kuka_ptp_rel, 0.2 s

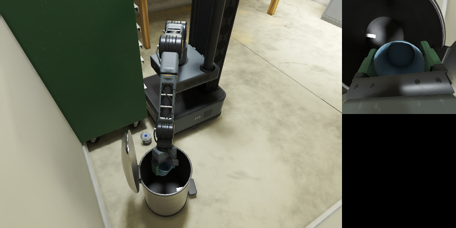R joints -57 67 72 0 14 -40, 407 531 363, 25 38 -89, 95 6 29, 79. Torso joints 109. Camera 575 895 1198, -31 -57 -76, -88 47 1

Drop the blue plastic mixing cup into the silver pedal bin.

PTP_REL {A1 0.05, A2 0.11, A3 -0.22, A4 0.08, A5 0.11, A6 -0.13}
GRIP(93.9)
